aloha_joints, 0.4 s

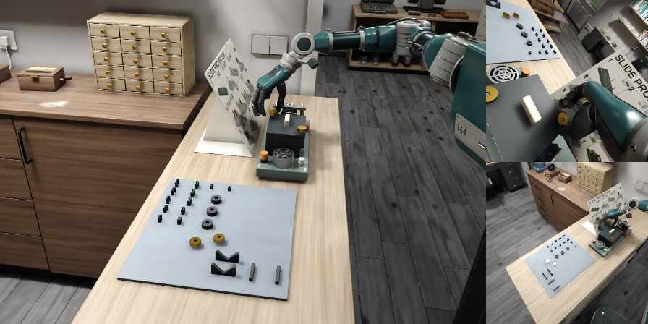R joints 108 102 -114 94 103 -50 -30, 424 -526 138, 1 0 -100, 96 27 1, 39, tips 9 16 125, 23 70 125, 6 70 125, -10 40 66, -21 39 59. Torso joints 773. Base. Camera 671 783 695, -11 -87 -49, -99 11 2
[1.887, 1.786, -1.983, 1.641, 1.801, -0.875, -0.528, 0.40, 0.009, 0.016, 0.125, 0.023, 0.070, 0.125, 0.006, 0.070, 0.125, -0.010, 0.040, 0.066, -0.021, 0.039, 0.059, 0.773, 0.000, 0.000, 0.000]

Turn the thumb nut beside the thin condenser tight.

[1.855, 1.893, -1.936, 1.749, 1.768, -0.892, -0.515, 0.33, 0.016, 0.024, 0.124, 0.023, 0.071, 0.126, 0.006, 0.071, 0.126, -0.010, 0.040, 0.066, -0.021, 0.039, 0.059, 0.772, 0.000, 0.000, 0.003]
